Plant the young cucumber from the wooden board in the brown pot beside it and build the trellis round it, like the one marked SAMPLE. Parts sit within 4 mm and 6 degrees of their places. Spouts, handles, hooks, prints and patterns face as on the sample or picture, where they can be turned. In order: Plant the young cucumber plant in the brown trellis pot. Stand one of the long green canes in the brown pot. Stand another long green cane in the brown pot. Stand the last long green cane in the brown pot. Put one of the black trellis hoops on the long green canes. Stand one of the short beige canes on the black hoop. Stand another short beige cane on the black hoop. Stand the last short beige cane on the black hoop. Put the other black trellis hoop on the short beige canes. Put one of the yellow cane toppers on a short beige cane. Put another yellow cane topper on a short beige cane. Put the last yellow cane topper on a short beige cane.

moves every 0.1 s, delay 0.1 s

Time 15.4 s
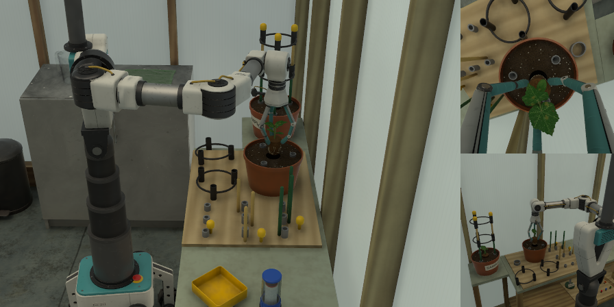C531 R540761716500600500579500562045t500474699i527515699m474515698e489681639

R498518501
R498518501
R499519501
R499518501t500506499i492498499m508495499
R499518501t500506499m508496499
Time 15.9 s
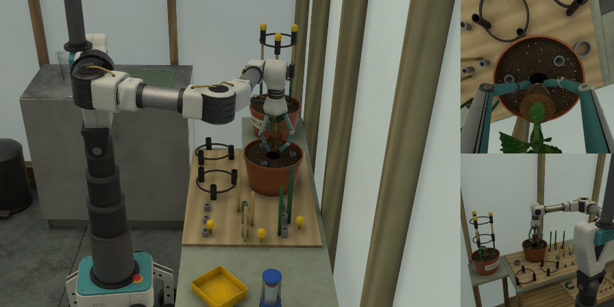C531 R539768716500600500579500561032t500479698i519508697m477513697e489686639

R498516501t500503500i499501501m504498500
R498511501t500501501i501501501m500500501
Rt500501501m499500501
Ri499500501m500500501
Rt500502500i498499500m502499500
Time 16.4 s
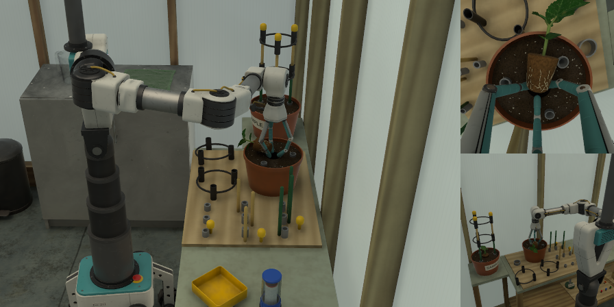C531 R539774716500600500579500561024t500484698i516509698m482510698e489689639

Rt500502500
Rt500502500i498499500m502499500
Rt500492501i504502502m497502502
R499498501t500486501i510505502m492505502
R499497501t500482501i514508501m487507501
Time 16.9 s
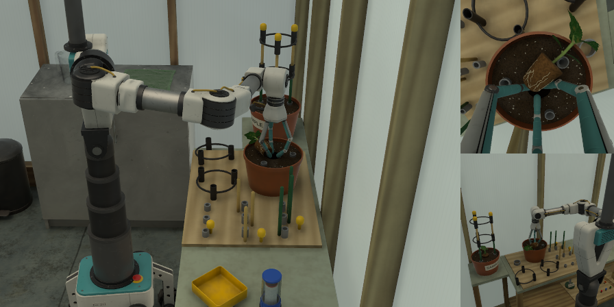C531 R539775716500600500579500561022t500485699i515509699m484509699e489689639

Rt500481500i515509500m486508500
R499497500t500481500i515509500m481511500
R499493501t500485500i515508500m485509500e500494499
R499486501i509505500m491505500
R499476501
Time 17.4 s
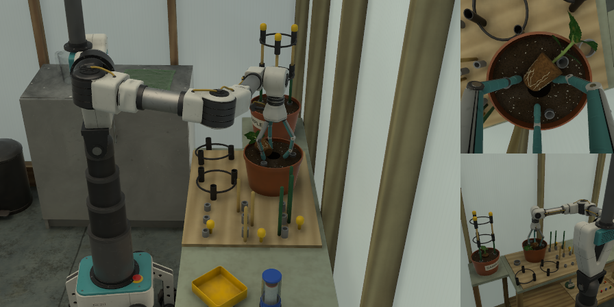C531 R539774716500600500579500561077t500454699i538522700m461523700e489689639

R499466501
R499460501
R499458501
R499465500
R498472500
